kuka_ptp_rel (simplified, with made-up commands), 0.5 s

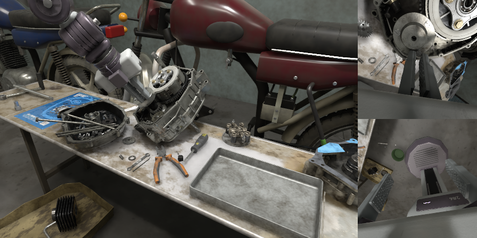R joints 139 4 -85 115 -72 47 -150, 306 43 493, 0 0 -100, 0 -100 0, 104. L joints 51 102 -96 104 -8 -8 -16, 371 610 151, 59 10 -80, 79 -25 56, 9. Torso joints 527. Camera 288 14 406, 25 85 -47, 96 -29 0

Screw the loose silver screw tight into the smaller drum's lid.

R: PTP_REL {A1 -0.03, A2 0.04, A3 0.03, A4 0.08, A5 0.01, A6 -0.03, A7 0.05}
L: PTP_REL {A1 2.01, A2 -0.11, A3 0.11, A4 -0.23, A5 -2.52, A6 0.40, A7 32.19}
L: GRIP(24.0)
